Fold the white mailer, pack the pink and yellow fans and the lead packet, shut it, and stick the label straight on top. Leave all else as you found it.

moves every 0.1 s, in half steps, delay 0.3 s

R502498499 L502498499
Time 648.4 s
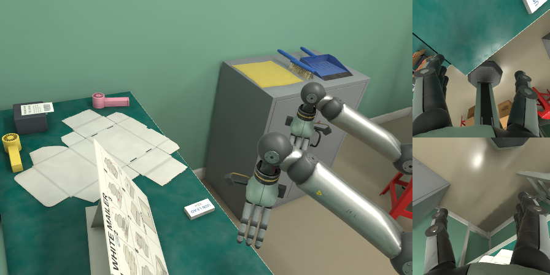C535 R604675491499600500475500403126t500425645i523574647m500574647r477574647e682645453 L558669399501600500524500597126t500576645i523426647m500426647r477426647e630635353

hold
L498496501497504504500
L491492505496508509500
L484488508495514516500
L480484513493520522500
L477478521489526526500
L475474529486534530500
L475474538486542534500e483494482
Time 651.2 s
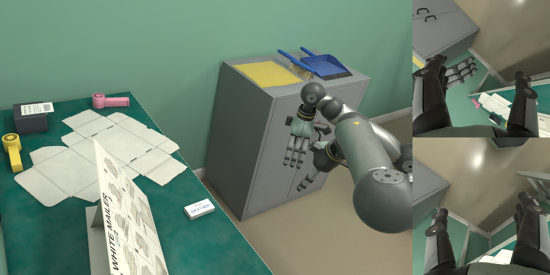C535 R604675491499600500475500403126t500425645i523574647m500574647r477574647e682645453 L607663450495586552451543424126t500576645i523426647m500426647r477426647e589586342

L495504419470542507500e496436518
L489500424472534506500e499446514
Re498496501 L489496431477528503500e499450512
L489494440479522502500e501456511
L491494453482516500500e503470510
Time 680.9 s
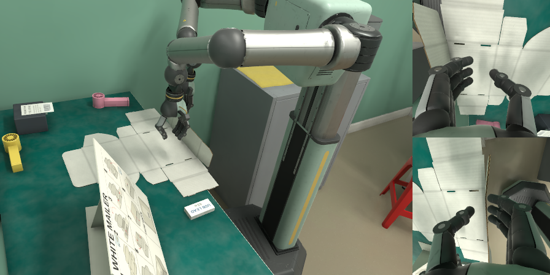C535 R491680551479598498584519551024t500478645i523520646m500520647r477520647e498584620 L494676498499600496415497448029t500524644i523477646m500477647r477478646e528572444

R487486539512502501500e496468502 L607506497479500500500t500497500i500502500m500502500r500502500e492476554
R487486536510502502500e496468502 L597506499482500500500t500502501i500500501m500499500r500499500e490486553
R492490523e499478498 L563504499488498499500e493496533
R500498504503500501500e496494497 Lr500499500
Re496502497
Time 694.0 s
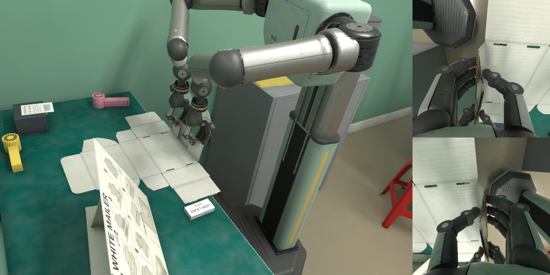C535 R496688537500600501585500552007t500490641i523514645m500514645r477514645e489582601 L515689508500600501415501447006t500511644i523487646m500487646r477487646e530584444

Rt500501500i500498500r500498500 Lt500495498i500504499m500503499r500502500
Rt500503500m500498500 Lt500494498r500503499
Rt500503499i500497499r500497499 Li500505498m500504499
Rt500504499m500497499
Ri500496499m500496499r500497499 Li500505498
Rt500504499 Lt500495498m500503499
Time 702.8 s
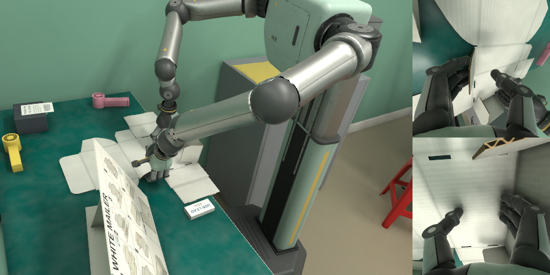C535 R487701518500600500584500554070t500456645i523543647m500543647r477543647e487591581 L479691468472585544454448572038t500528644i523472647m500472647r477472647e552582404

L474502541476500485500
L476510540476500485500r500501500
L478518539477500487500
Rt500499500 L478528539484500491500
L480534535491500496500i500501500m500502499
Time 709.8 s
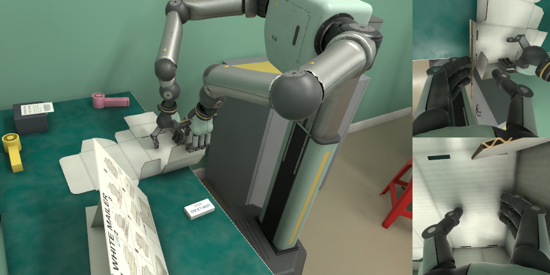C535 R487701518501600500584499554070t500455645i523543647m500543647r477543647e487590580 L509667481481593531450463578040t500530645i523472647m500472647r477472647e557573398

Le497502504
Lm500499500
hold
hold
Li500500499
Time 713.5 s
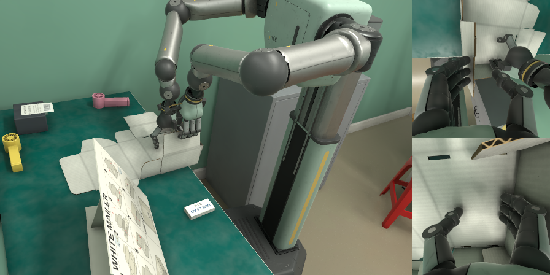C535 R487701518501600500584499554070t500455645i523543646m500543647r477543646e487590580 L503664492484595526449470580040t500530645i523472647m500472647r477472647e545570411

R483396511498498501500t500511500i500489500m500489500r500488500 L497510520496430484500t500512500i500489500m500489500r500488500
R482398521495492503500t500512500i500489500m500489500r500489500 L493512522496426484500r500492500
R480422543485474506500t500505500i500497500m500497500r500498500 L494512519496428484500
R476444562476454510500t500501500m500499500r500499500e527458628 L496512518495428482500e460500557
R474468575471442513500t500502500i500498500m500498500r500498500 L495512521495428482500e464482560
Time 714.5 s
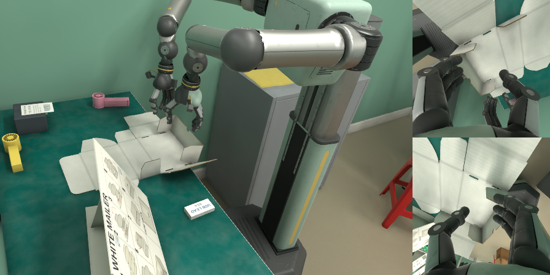C535 R476673538495596472548527583044t500469645i523530647m500530647r477530647e495572619 L501662496491600504401492487069t500544645i523457647m500458647r477458647e534566428

R471514586471446513500t500499500 L474580545499472494500e486572571
R470530588476458510500 L477588542e491562568
R475548586487474505500 L487596523e497556554
R482560582495490503500 L498596505e504558534
R486564575 L503560496
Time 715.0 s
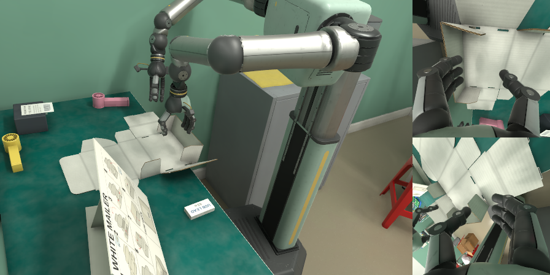C535 R468674560506583445495556583039t500471644i523528646m500528647r477528646e514574641 L495679507501600500416501446070t500544645i523457647m500457647r477458647e528577446

R486560568
R493538542
R500510513
hold
hold
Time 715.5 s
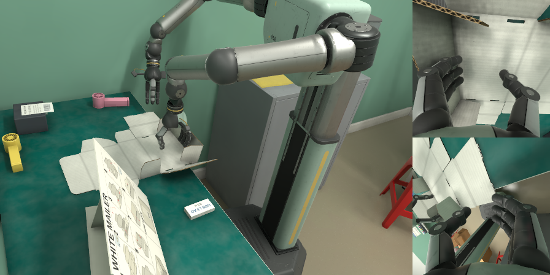C535 R463690581509581442488559580039t500471644i523528646m500528647r477528646e513578640 L494695509501600500415500447070t500544645i523457647m500457647r477458647e528587454

hold
hold
hold
R503496496 L504498498
hold
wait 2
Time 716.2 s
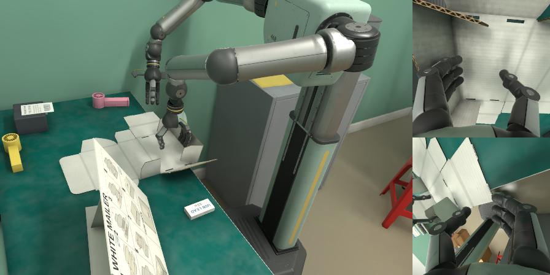C535 R462691582508581442488559580039t500471644i523528646m500528647r477528646e513579640 L494695509500600500415500447070t500544645i523457647m500457647r477458647e528587454

R505528497 L506524499
R508556494 L509548500
R514560484501500497500 L506544499
R516542475 L502524499
R525520466 L504510498
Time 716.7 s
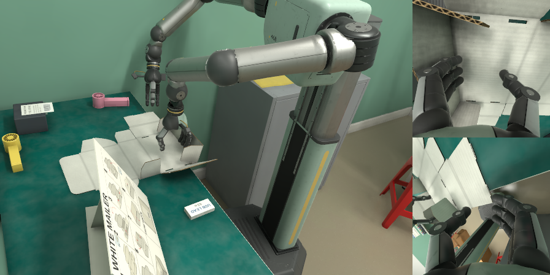C535 R463695581508581442488559580039t500471644i523528646m500528647r477528646e512580639 L494698509500600500415500447070t500544645i523457647m500457647r477458647e528589454

R530498462500500504500
R520464469501496511500
R509436479503494519500
R499426476502494521500
R493428465504492520500
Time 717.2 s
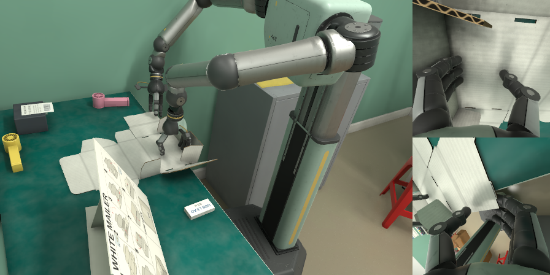C535 R468702574508581442487558580039t500471644i523528646m500528647r477528646e510585636 L494702509501600500415501447070t500544645i523457647m500457646r477457646e529592455

R489432454504488520500
R489436449505486518500
R492440446506488515500 Lr500499500
R496444441506488515500e482482487
R503450437506486515500
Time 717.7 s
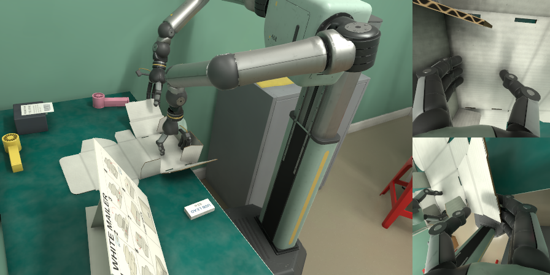C535 R467683565497584445470551580040t500471644i523528646m500528647r477529647e516577643 L494702509501600500415501447070t500545645i523457647m500457646r477457646e529592455

R511456435507484514500r500498500
R523460433511482512500
R533466435512482510500
R545472426514482509500 Lr500499501
R549480426514482509500
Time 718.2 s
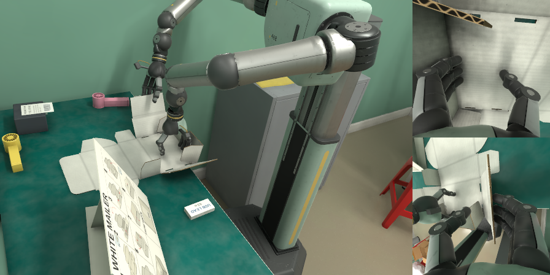C535 R467670549492586450453541578039t500471644i523528646m500528647r477529647e512573640 L494702509501600500415501447070t500544645i523457647m500457646r477457646e529592456

R534488453509488504500r500498499e465488460
R512496485 Lt500501500
Rr500498499
R504500503r500498500
Lm500500501
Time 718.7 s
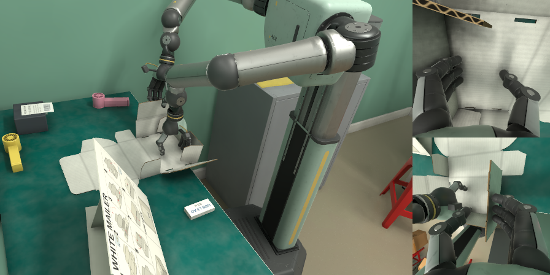C535 R476665533492591458440529574039t500471644i523528646m500528647r477528647e503570630 L494702509501600500415501447070t500544645i523457647m500457646r477457647e529592456

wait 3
Lr500499500
hold
Lm500499500
hold
hold
Rr500499500 Li500500499
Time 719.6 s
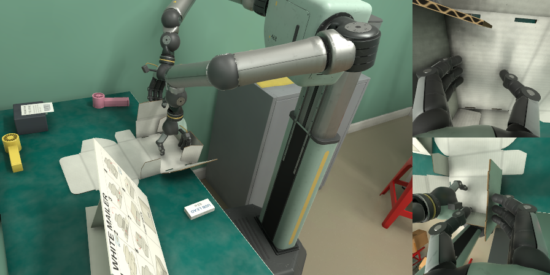C535 R477665534493590458440530574039t500471644i523528646m500528647r477527647e502570629 L494702509501600500415501447070t500545645i523457647m500457647r477457647e529592455

Rr500499500
Rr500501500 Lt500501501
hold
Li500500501
hold
hold
Rr500499500
hold
Lt500502500
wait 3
Lr500498500
hold
hold
R475466504498502496500t500497500i500502500m500502500r500501500
R445440511495502491500r500502500
R419460509491500480500 Lt500502499
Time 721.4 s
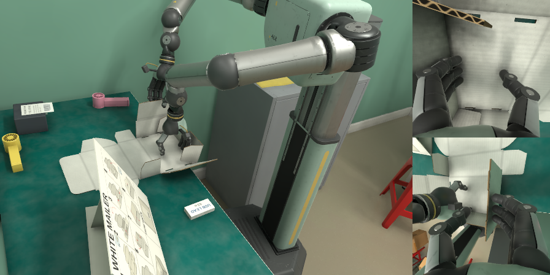C535 R477665534493590458440530574039t500471644i523528646m500528647r477528647e502570629 L494702509500600500415500447070t500544645i523457647m500457647r477457646e529592456

R402496502489496467500
R398510495488494464500e444500419 Lr500499501
R406512493489496467500e442488399
R417516497491498471500e445492389
R427524498491498475500e452514383 Lt500502501
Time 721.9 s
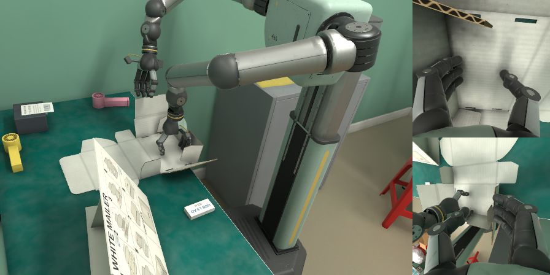C535 R460658536507588453445543572043t500469644i523530647m500530647r477530647e499568625 L494702509501600500415500447070t500545645i523457646m500457646r477457646e529592456

R436536500493498479500e462542377 Lr500500501
R453558498494498485500e476564391 Lt500501501
R476584497495498491500
R495600498
R505600497
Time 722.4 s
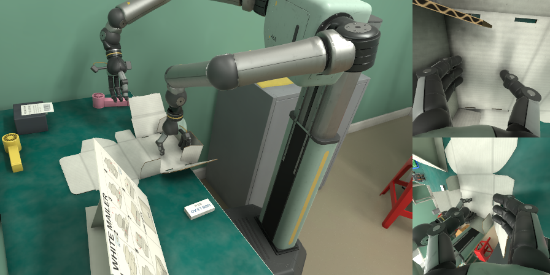C535 R439664535532578446457563565044t500468644i523530647m500530647r477530647e486570595 L494702509501600500415501447070t500545645i523457647m500457647r477456647e529592455

R509566500 Lr500501500
hold
hold
R503498501
hold
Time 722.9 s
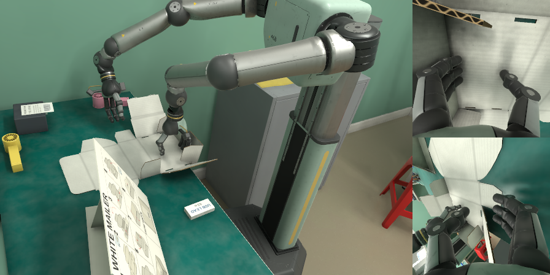C535 R436687534536575445459566563044t500468644i523530647m500530647r477530647e487591579 L494702509501600501415501447070t500545645i523457647m500457647r477456647e529592455

hold
hold
Lt500500501
Lr500501500
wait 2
R504514500 L506508499491500514500t500500499
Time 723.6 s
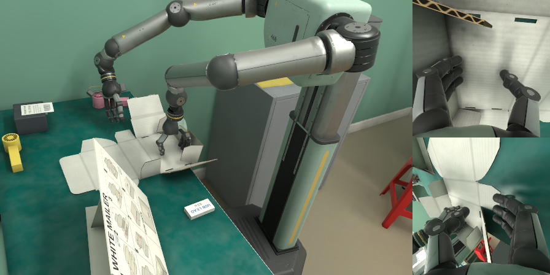C535 R436687534535575445459566563044t500468644i523530647m500530647r477530647e487592579 L494702509501600500415501447070t500545645i523457647m500457647r477457647e529592456

R504530500 L509506500484500525500r500502500
R504536500500502500500 L510504502482500530500
R503532496 L507504501482500530500
R513520482 L504506498488500520500
R525506466500500500500e493482508
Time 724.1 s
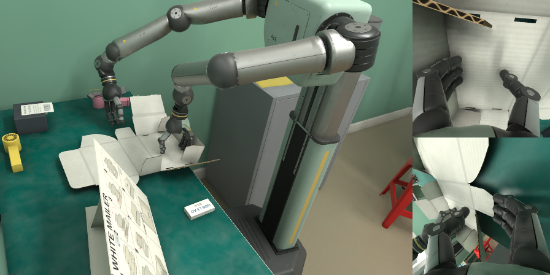C535 R436691534535575445459566564044t500468644i523530647m500530647r477530647e488596577 L495701509489599493416487447070t500545645i523457646m500457646r477456646e529591456

R529496460 L500508496t500499501
R526496464t500501501i500498500m500498500r500498500 L499508494500498500500m500499501
R517496477t500501500i500499500m500499500r500499500 L496510493506498490500r500502501
Rt500506499i500497499m500496499r500496499 L495514491514500479500
R501498502t500501500i500499500m500499500r500499500 L494516492515500474500i500499500
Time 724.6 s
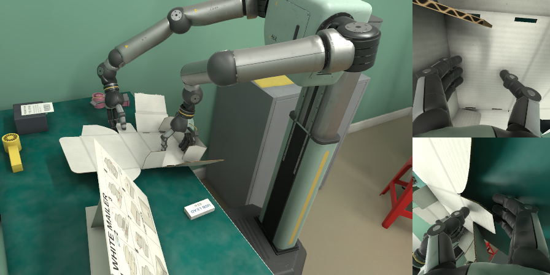C535 R440695527535575444460566564044t500468644i523530647m500530647r477530647e489597576 L495701510479597487418475449070t500545645i523457646m500457646r477457646e529591459

R502496499501500502500t500504500i500498500m500498500r500497500 L495516491516500475500t500499500
R510482488511500508500t500507498i500496499m500496499r500496499 L499514494510500485500r500503500
R517464477523500513500t500508498i500496499r500495499
R525460466529500516500t500510497i500494499m500494499r500494499 Li500501500
R530470462531500520500t500505498i500496499m500496499r500496499
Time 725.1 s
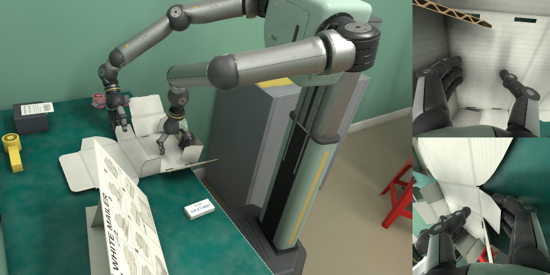C535 R441695526534577445459564565039t500472644i523528646m500528647r477529647e488595577 L494702509499600500415499447070t500544645i523456647m500456647r477456647e529592455

R529482457531498520500t500505498m500496499r500496499
R528494455530498518500t500504499i500497499m500497499r500497499
R528506455529500516500t500507499i500493499m500493499r500493499e501494445
R528516455526500515500e503514442 Li500501500
R529528457518498513500t500501501i500496500m500496500r500497500 L504510498
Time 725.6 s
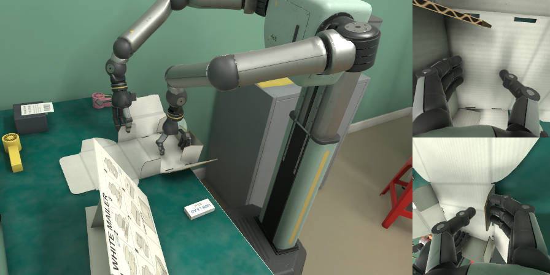C535 R447689516520593468451538578024t500481641i523523645m500523645r477523645e484576579 L494702509500600500415500447070t500544645i523456646m500456647r477457647e529592455

R529534460511498508500t500496503i500500501m500499501r500500501 Lm500501500
R519526476
Rt500498502i500499501m500498501r500499501 Li500502500
Rt500501500i500497500m500497500r500497500
Rt500504499i500496500m500497500
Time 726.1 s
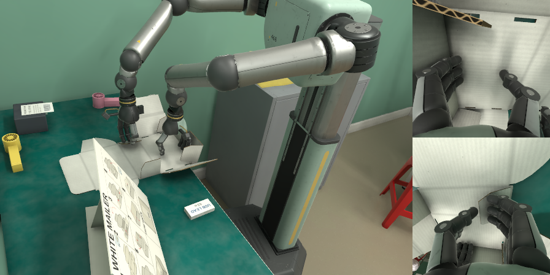C535 R454695506510598485447518583017t500484642i523519645m500519646r477519645e485578566 L494702509500600501415501447070t500544645i523457646m500457647r477457647e529593455

Rt500497502i500501501m500501501r500501501
Rt500496502i500502501m500502501 Li500502501
Rm500503501
R502500499 Lr500501501
hold
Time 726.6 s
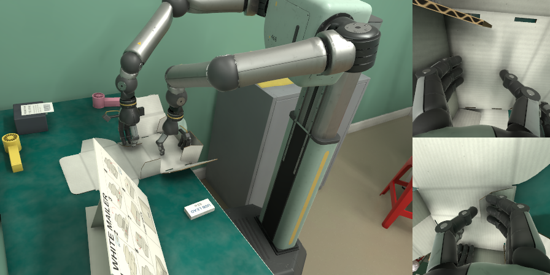C535 R454695506510598485447518583016t500483644i523517646m500517646r477518646e485579564 L494702509500600500415500447070t500545645i523457646m500457646r477458646e529593455

Rm500502500
hold
hold
Rm500499500
Rm500499500 Lr500501500
Lr500499500
Lr500499500
Ri500501500
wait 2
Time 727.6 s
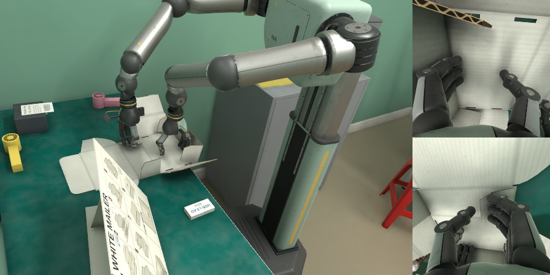C535 R454696505510598485447518583022t500480645i523519646m500519647r477519647e485579564 L494702509500600500415501447070t500545645i523457647m500457647r477458647e529593455

hold
Lm500501501
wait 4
R499494503 Lm500501500r500499500
R484476525
R466460547503500501500t500502500i500499500m500498500r500498500
R463472549511500508500t500504500i500495500m500495500r500496500 Li500502500
R468494537521500514500t500504498i500498499m500498499r500498499e503502480
R479506520526500515500t500509497i500496499m500495499r500495499e504518457
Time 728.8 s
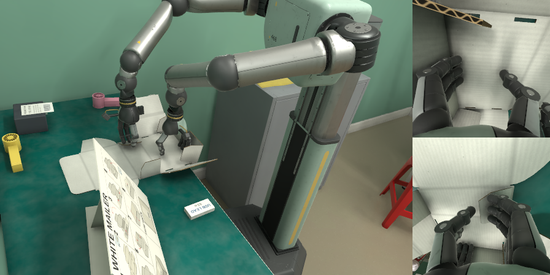C535 R453694508510598485447518583022t500480645i523519646m500519647r477519647e485577566 L494702509501600500415501447070t500545645i523457647m500457647r477457647e529593456

R490508510526500515500t500502500i500498500m500498500r500498500e506520452 Lr500498500
R498504501517500511500t500502500i500499500m500498500r500498500
Rt500506498i500496499m500496499r500496499
Rt500498501i500501500m500501500r500501500
Rt500499501i500500501m500499500r500499500
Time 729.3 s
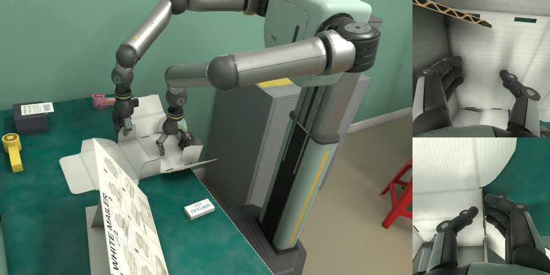C535 R445691517499600502447497585011t500486643i523515646m500515646r477515646e485576562 L494702509500600500415500447070t500545645i523457646m500457647r477457646e529593455

Rt500501502i500498501m500497501r500497501
R502500499
Rt500504500i500495500m500496500r500495500 Li500503501
Rt500505500i500495500m500495500r500494500 Lm500502501
Rt500505500i500495500m500495500r500494500 Lr500500501
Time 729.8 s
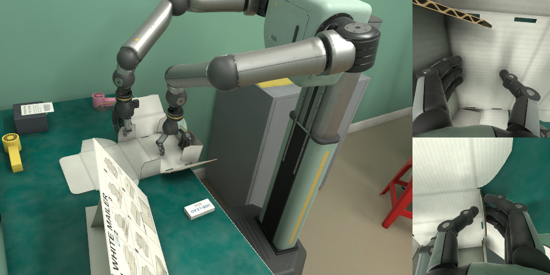C535 R445692517497600505447494585009t500486644i523515647m500513646r477513646e485576561 L494702509500600500415500447070t500545645i523457646m500457646r477457646e529593455

Rt500505500i500495500m500495500r500495500
Rt500499500i500495500m500499500r500500499 Lr500501500
Rt500506497i500498499m500497498r500496498
Rt500511494i500496498m500494497r500493497
Rt500517491i500494496m500492496r500491496
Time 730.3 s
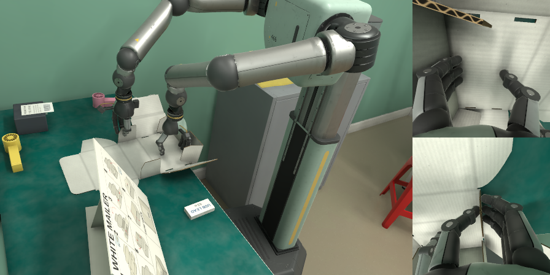C535 R445692517497600505447494585000t500490646i523508647m500508647r477508648e485576561 L494702509501600500415501447070t500545645i523457647m500457647r477456647e529593456

hold
Rt500515493 Li500502500m500501500
hold
hold
R514488509495500507500 L503512496t500499499
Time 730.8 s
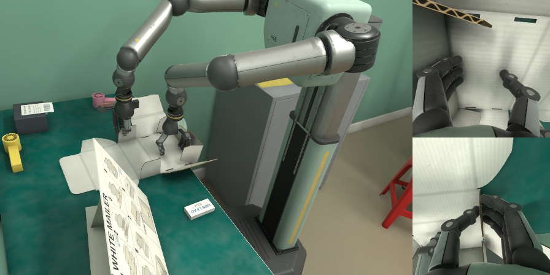C535 R445692517497600505447494585000t500492644i523507646m500507646r477507647e485576561 L494702509501600500415501447070t500545645i523457647m500457647r477457647e529593455

R526478515489502517500 L503514496
R536476522486504521500e492484592 L504514498i500503500m500502500
R540480524485502519500e499496591
R543490525487502518500e504502580 Lt500500501
R543496520487502518500e506502571
R548502522486500516500e511510567 Lt500503502
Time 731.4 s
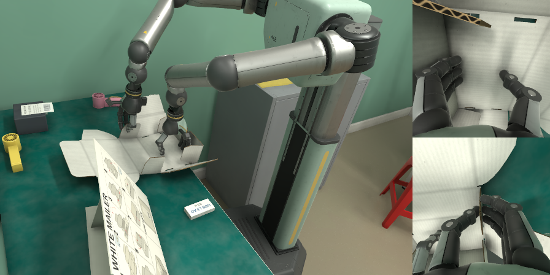C535 R449688520484599497449494586000t500491645i523507645m500507646r477507647e484573574 L494702509500600500415500447070t500544644i523456646m500456646r477456646e529593455

R549508524486500516500
R550514526486500516500 Lm500502501
R551522527487500514500e520534564 L502514492498498501500t500503501
R545528526489500513500e524544562 Lt500504501i500502501r500501501
R539534522490500510500e524544550
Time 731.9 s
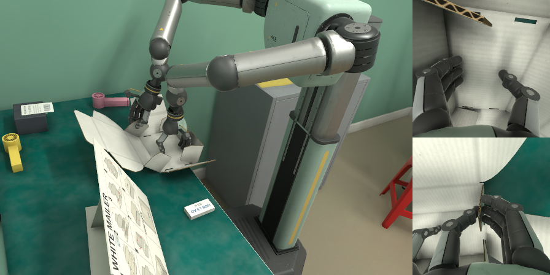C535 R457687525465592484452497587000t500491645i523508646m500507646r477506646e486573594 L494702509500600501415500447068t500543645i523457646m500457646r477457646e529593456

R533536519493498508500e518532534 Lt500504501
R526534515496498505500
R516528509 Lt500504500
Li500500501
hold
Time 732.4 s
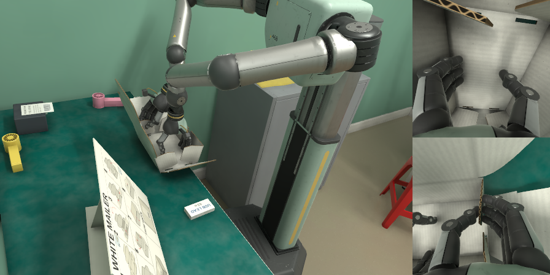C535 R466690530453585475453500588000t500492644i523510646m500507646r477506646e491581609 L494702510500600501415500447068t500544645i523459647m500458647r477458647e529593456

Lr500499500
L502508492t500504500i500499501m500501500
L508468489m500501500
L514422488t500503500m500501500
L516394492t500499500i500500499m500499500e491432462
